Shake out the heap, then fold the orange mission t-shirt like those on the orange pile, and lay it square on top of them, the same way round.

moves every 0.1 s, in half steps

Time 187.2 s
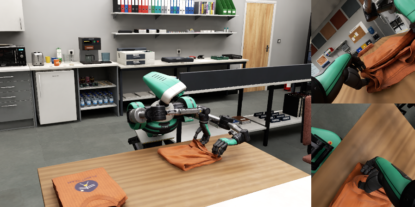C515 R571693722447581474573559535029t515525624i521569625m504569625r488569622l472571609e503635690 L595691674446580474572560534030t515476624i521431625m504431625r487431622l472428609e629675774

R520476513514502473500t500494500i500506500m500506500r500506500l500506500 L524474510511500479500t500505500i500494500m500494500r500494500l500494500
R510462507511504474500t500489500i500511500m500511500r500511500l500512500 L515464506510500480500t500511500i500489500m500489500r500489500l500490500
R499452502510506476500t500484500i500515500m500515500r500513500l500515500 L508456502510500480500t500515500i500485500m500485500r500485500l501488501
R497448501509506478500r500511500 L504454500510500480500
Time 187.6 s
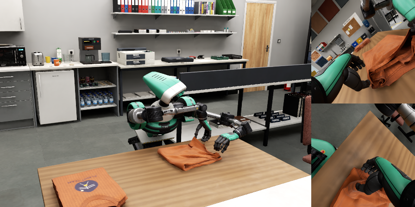C515 R574687723462591482583542537050t515515624i521580626m504580625r488580622l472583609e497635686 L599685676458588480580547538050t515486625i521420626m504420625r487420622l472418609e630669773

R497448501509506478500 L504454500508500480500
R497450501509506478500 L506454501508500480500l500497499
R497450501509506478500e460488486 L506454501510500480500t500501500
R497450501509506478500 L504454500510500480500
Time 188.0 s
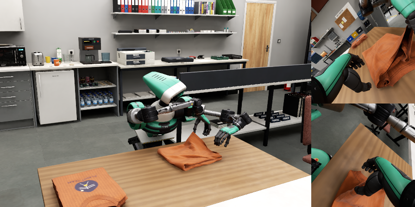C515 R574677724476597490590526535062t515508624i521585625m504585625r488586622l472588609e489634683 L600676676470594486585533541062t515492624i521415625m504415625r487414622l473413609e629662769

R497458501507504481500 L503462499506500485500
hold
L500496500501500498500
hold
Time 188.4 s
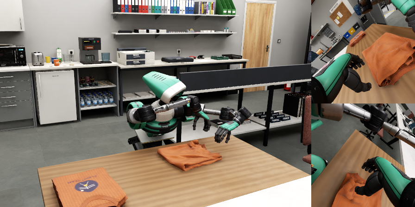C515 R574672724484598493592517534062t515508624i521585625m504585625r488586622l472588609e485633682 L601672676477597488587526542062t515492624i521415625m504415625r487414622l473412609e629659767

hold
hold
hold
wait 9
L500500500
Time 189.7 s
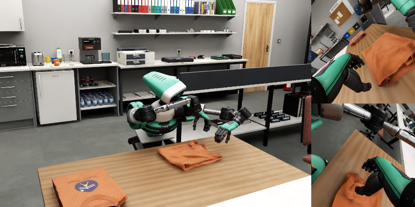C515 R574672724484598493592518534062t515508624i521585625m504585625r488586622l472588609e485633682 L601672676477597488587526542062t515492624i521415625m504415625r487414622l473412609e629658767

R500500500 L500502500e499492502
Re496494503 Le496486503
R500500500e494488504 Le494482504
Re493484505 L499502502e492480503
